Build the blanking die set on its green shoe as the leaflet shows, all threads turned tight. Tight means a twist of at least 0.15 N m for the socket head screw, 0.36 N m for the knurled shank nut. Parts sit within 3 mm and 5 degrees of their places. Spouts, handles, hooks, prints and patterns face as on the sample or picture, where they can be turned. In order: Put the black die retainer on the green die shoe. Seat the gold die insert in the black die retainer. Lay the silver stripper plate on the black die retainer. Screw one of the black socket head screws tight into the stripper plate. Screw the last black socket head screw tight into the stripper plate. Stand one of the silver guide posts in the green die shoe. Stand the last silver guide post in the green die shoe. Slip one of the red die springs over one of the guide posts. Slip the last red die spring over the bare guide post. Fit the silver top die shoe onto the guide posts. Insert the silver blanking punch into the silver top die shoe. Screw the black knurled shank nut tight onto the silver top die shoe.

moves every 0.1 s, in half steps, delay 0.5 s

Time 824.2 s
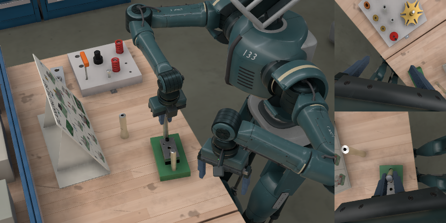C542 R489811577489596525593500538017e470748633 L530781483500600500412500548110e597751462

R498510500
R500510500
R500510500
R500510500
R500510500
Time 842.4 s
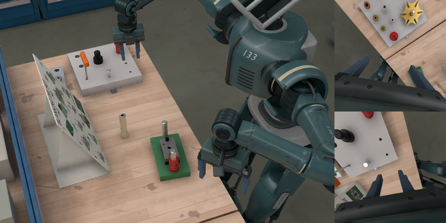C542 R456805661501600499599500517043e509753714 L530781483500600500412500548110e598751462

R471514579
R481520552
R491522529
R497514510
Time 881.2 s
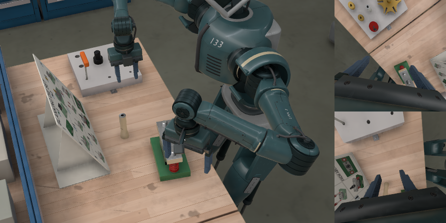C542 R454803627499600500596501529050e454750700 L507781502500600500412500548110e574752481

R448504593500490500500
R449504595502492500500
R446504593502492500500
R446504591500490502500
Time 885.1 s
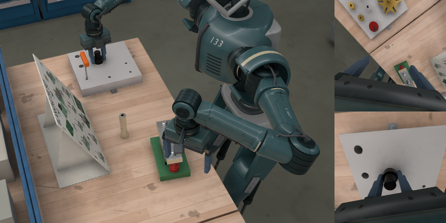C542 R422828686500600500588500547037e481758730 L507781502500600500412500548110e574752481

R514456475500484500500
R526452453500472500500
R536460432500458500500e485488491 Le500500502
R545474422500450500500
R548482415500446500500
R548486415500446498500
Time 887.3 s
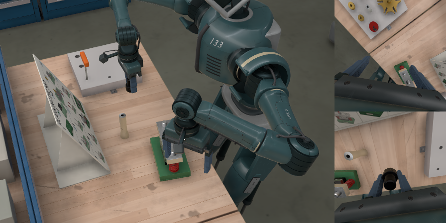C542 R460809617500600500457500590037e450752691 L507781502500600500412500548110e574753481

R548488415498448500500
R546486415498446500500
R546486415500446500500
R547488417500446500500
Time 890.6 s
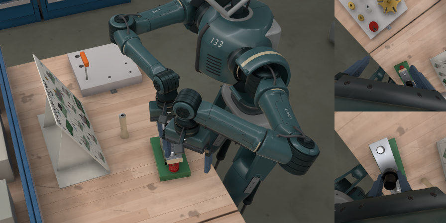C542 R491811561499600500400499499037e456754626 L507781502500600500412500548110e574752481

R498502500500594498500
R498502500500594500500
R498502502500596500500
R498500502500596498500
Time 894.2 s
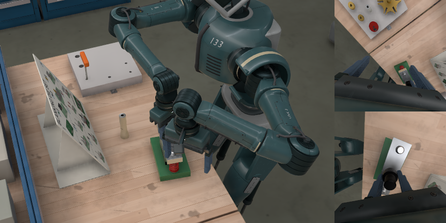C542 R491811561500600500428500430043e457747626 L507781502500600500412500548110e574752481

R500498498500464500500
R500498498500418500500
R500500498500394500500
R500500500498390500500
R500500500498388500500
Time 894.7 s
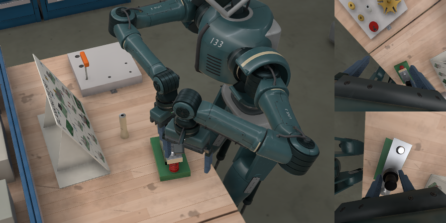C542 R491811561500600500428500430045e456747626 L507781502500600500412500548110e574752481

R500500500498388500500
R500500500498388500500
R500500500498390500500
R500500500498390502500
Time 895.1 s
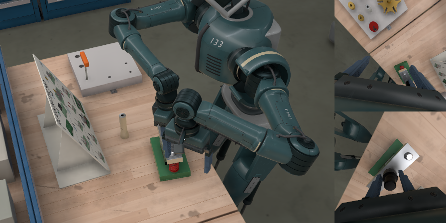C542 R491811560500600500470500405045e457748626 L507781502500600500412500548110e574752481

R500500500498388502500
R500500500500388500500
R500500500500388500500
R500500500498388500500
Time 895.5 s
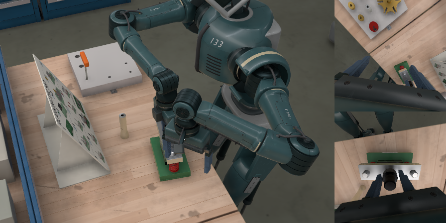C542 R491811560501600499550499413045e456750626 L507781502500600500412500548110e574752481

R500500500498388500500
R500500500498388500500
R500500500498390500500
R500500500498390502500
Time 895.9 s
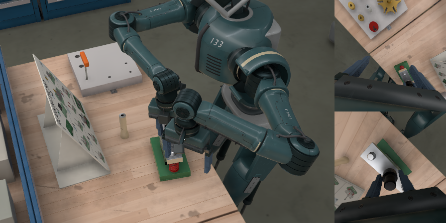C542 R491811560500600500597500478045e456751626 L507781502500600500412500548110e574752481

R500500500498388502500
R500500500500388500500
R500500500500388500500
R500500500498390500500
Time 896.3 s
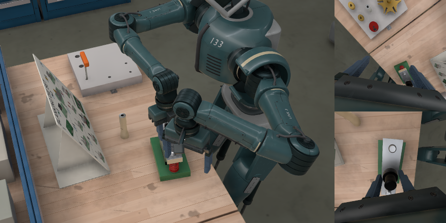C542 R491811560501600500582500557045e456752626 L507781502500600500412500548110e574752481

R500500500498388500500
R500500500498388500500
R500500500498388502500
R500500500498390502500
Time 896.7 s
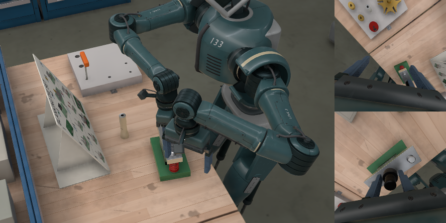C542 R491811560500600500514500599045e456753626 L507781502500600500412500548110e574752481

R500500500500390500500
R500500500500388500500
R500500500498392500500
R500500500498426500500
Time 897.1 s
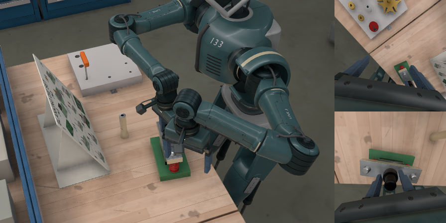C542 R491811560501600499429501570045e456754626 L507781502500600500412500548110e574752481

R500500500500468502500
hold
R500500500500500500460
R500500500500502500460
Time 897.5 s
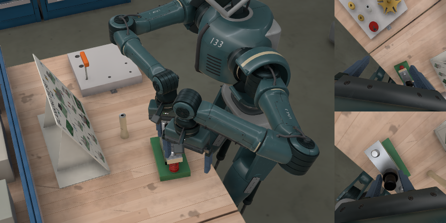C542 R491811560501600500400501496045e456754626 L507781502500600500412500548110e574752481

R500500500500502500460
R500500500500500500490
R500500500500502500490
R500500500500536500490
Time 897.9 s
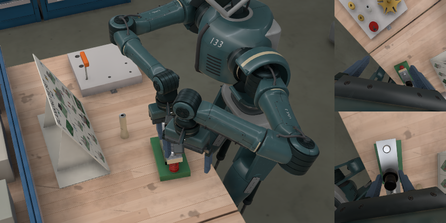C542 R491811560500600500404500472045e456754626 L507781502500600500412500548110e574752481

R500500500500580500500
R500500500502604500500
R500500500502610498500
R500500500502612498500
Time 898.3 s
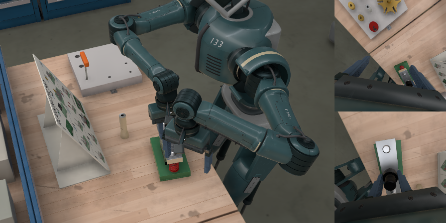C542 R491811560500600500404500473037e456754626 L507781502500600500412500548110e574752481

R502500500502612498500
R502500500502610498500
R502500500502610498500
R502500500502610498500
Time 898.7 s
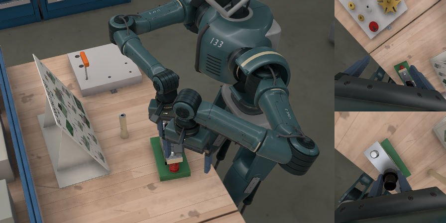C542 R491811560500600499408500540037e456754626 L507781502500600500412500548110e574752481

R502500500502610498500
R502500500502610498500
R502500500502610498500
R502500500500610498500
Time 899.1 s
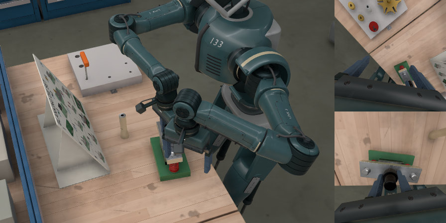C542 R491811560500600499458501591037e456753626 L507781502500600500412500548110e574752481

R502500500500610498500
R502500498500610498500
R502500498500612498500
R502500498498612498500
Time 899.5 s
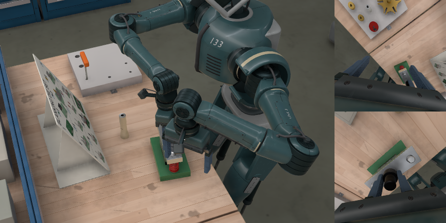C542 R491811560500600500537500593037e456753626 L507781502500600500412500548110e574752481

R502500498498610498500
R502500498498610498500
R502500498498610498500
R500500498498610498500
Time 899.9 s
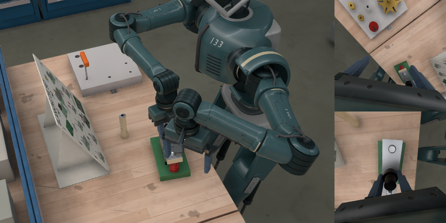C542 R491811560500600501596500527037e456752626 L507781502500600500412500548110e574752481

R500502498498610500500
R500502498498612500500
R500500500498612498500
R500500500498610498500
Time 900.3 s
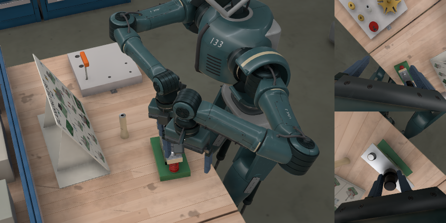C542 R491811560500600501590501457037e456751625 L507781502500600500412500548110e574752481

R500500500498610500500
R500502500498610500500
R500502500498608500500
R500500500498574500500
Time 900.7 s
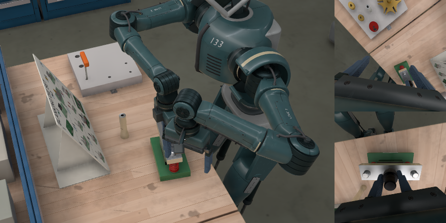C542 R491811560500600501530501405037e457750625 L507781502500600500412500548110e574752481

R500500500498530500500
hold
hold
R500500500498500500510
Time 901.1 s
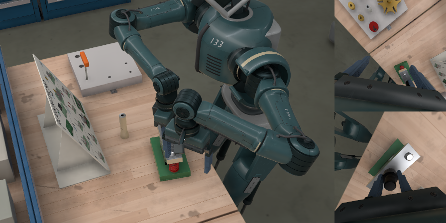C542 R491812560500600501452501412037e457748625 L507781502500600500412500548110e574752481

R500500500498500500509
hold
hold
R498500500500484500500
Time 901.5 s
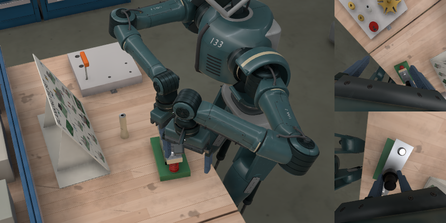C542 R491812560500600500433500426037e457748625 L507781502500600500412500548110e574752481

R498500500500442500500
R500500500498406500500
R500500500498392500500
R500500500500390500500
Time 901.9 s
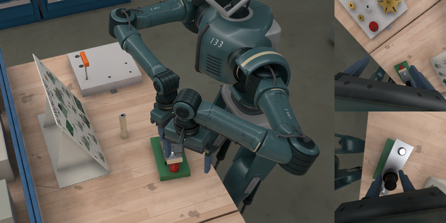C542 R491812560500600500433500426046e457748626 L507781502500600500412500548110e574752481

R500500500500390500500
R500500500498390500500
R500500500498390500500
R500500500498388500500
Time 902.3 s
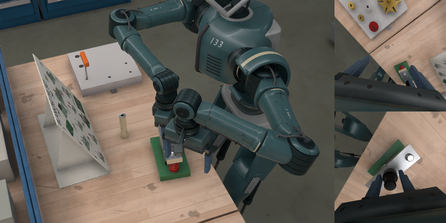C542 R491812560500600499475499403046e456748626 L507781502500600500412500548110e574752481

R500500500498390502500
R500500500498390502500
R500500500498390500500
R500500500500390500500
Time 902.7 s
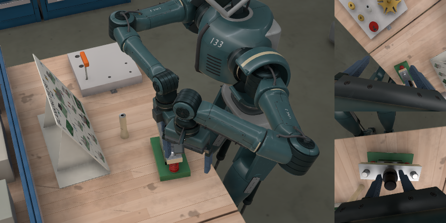C542 R491812560501600500553499415046e456750626 L507781502500600500412500548110e574752481

R500500500500390500500
R500500500498390500500
R500500500498390500500
R500500500498390500500
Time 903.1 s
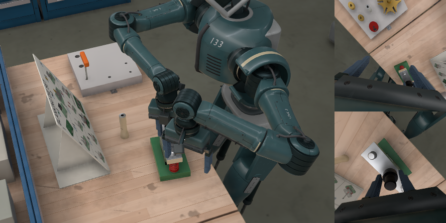C542 R491812560500600500598500482046e456751626 L507781502500600500412500548110e574752481

R500500498498390500500
R500500500498390500500
R500500500498390502500
R500500500498388502500
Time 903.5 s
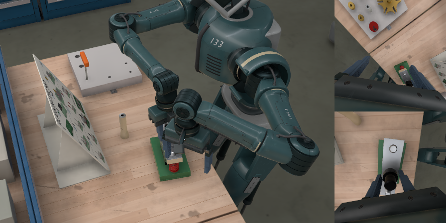C542 R491812560500600500581500559046e456752626 L507781502500600500412500548110e574752481

R500500500500390500500
R500500500500390500500
R500500500498390500500
R500500500498390500500
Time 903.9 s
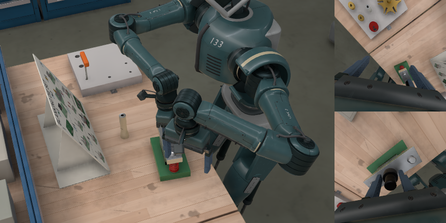C542 R491812560501600499512501599046e456753626 L507781502500600500412500548110e574752481

R500500500498390502500
R500500500498390502500
R500500500500390502500
R500500500500406500500
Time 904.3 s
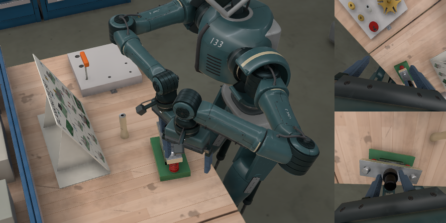C542 R491812560501600500436501577046e456754626 L507781502500600500412500548110e574752481

R500500500500448500500
hold
R500500500
R500500500500500500460
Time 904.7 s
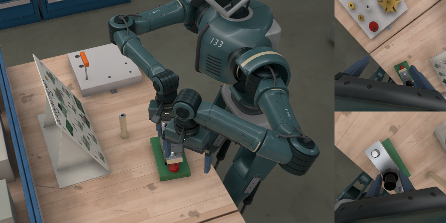C542 R491812560500600499400500506046e456754626 L507781502500600500412500548110e574752481

R500500500500500500460
R500500500500500500460
hold
R500500500500518500500
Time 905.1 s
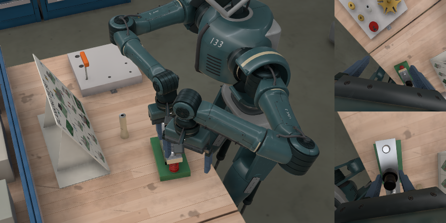C542 R491812560500600500404500473046e456754626 L507781502500600500412500548110e574752481

R500500500500560500500
R500500500500594500500
R500500500502608500500
R500500500502610498500
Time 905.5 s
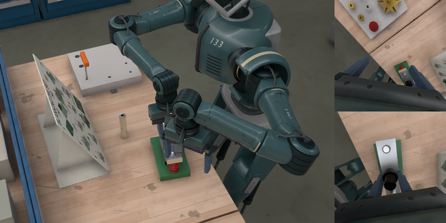C542 R491812560500600500404500473037e456754626 L507781502500600500412500548110e574752481

R500500500502610498500
R500502500502610498500
R502502500502610500500
R502502500502610498500
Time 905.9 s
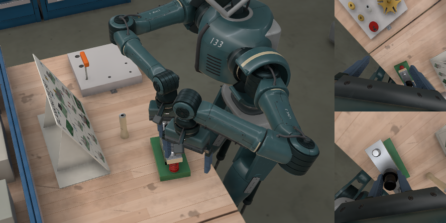C542 R491812560500600499402500521037e456754626 L507781502500600500412500548110e574752481

R502502500502610498500
R502502500502612498500
R502502500502612498500
R502502500502610498500
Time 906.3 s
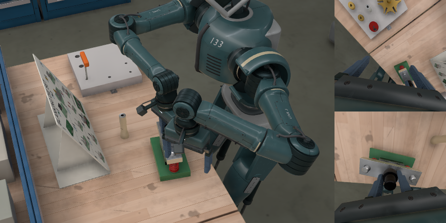C542 R491812560500600499448501586037e456754626 L507781502500600500412500548110e574752481

R502502500500610498500
R502502500500610498500
R502502500500610498500
R502502500500610498500
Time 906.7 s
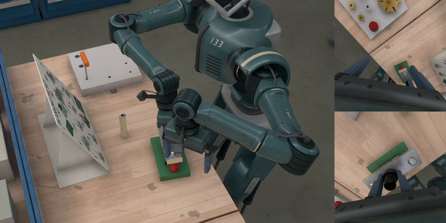C542 R491812560499600500528500596037e456753626 L507781502500600500412500548110e574752481

R502502500498610498500
R502502500498610498500
R500502498498610498500
R500502498498612498500
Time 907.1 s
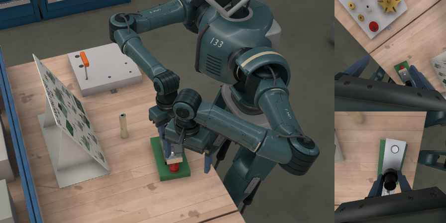C542 R491812560499600501589500546037e456752626 L507781502500600500412500548110e574752481

R500502498498612498500
R500502500498610498500
R500502500498610498500
R500502500498610498500
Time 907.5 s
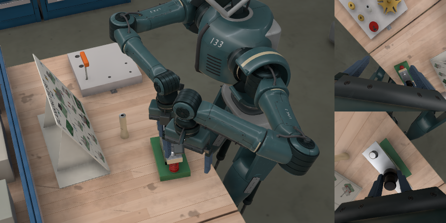C542 R491812560499600501594501467037e456751625 L507781502500600500412500548110e574752481

R500502500498610498500
R500502500498610498500
R500502500498612500500
R500502500498594500500
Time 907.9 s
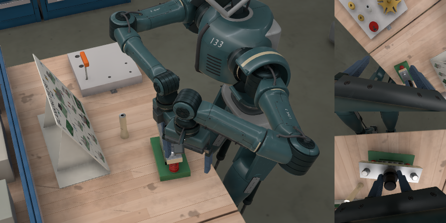C542 R491812560500600501540501408037e457750625 L507781502500600500412500548110e574752481

R500502500498552498500
hold
hold
R500502500498500500510
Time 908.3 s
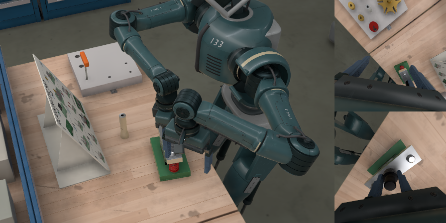C542 R491812560500600501451501413037e457749625 L507781502500600500412500548110e574752481

R500502500498500500509
hold
hold
hold
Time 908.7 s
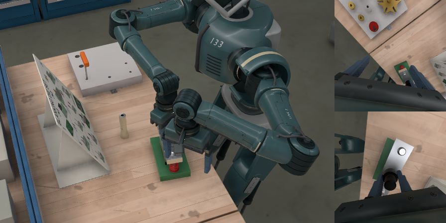C542 R491812560500600501432500426037e457748625 L507781502500600500412500548110e574752481

hold
R498498500498496500500
R500498500498462500500
R500500498498422500500
R500500498500398500500
R498500500500394500500
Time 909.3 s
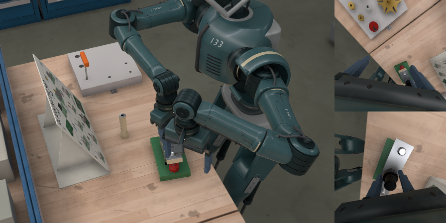C542 R491812560500600500432500427046e457748626 L507781502500600500412500548110e574752481

R500500500498392500500
R500500500498392500500
R500500500498392502500
R500500500498392502500
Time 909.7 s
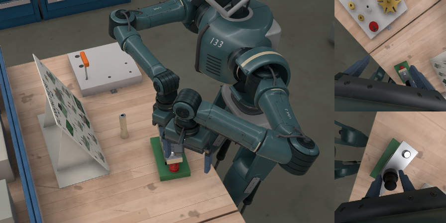C542 R491812560500600499456499410046e456749626 L507781502500600500412500548110e574752481

R500500500498392500500
R500500500500394500500
R500500500500394500500
R500500500498392500500
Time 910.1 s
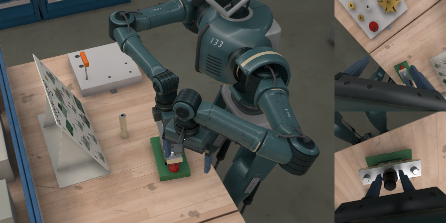C542 R491812560501600500533500406046e456751626 L507781502500600500412500548110e574752481

R500500500498392500500
R500500500498394500500
R500500500498428500500
R500500500500470500500
